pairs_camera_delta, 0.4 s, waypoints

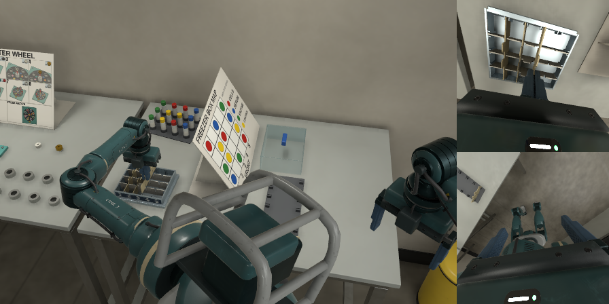R 325 167 806, 2 73 68, 69 48 -54, 110. L -275 79 1458, 2 73 68, 97 16 -19, 1. Base. Camera 1122, -2 -73 -68

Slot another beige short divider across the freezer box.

R: position x=+0 y=+0 z=+0 | L: position x=+1 y=+8 z=+8 grip=-1 | base forward=+0 left=+0 turn_left=+0.0
